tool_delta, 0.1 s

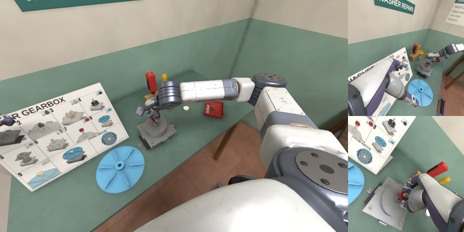R -90 460 400, 0 100 0, -62 0 78, 22, tips 14 28 124, 23 65 125, 6 66 125, -11 43 56, -22 42 51. L -448 272 169, 74 68 3, -3 7 -100, 96, tips 15 12 123, 21 -104 125, 4 -106 125, -13 -107 122, -28 -104 102. Base. Head -28 48. Camera 600, 0 74 67, 100 0 0

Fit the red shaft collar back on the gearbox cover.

R500500506500500500485t500511497i500496499m500494498r500500500l501499500 L500500500t500500500i500499499 B500500500 E501500
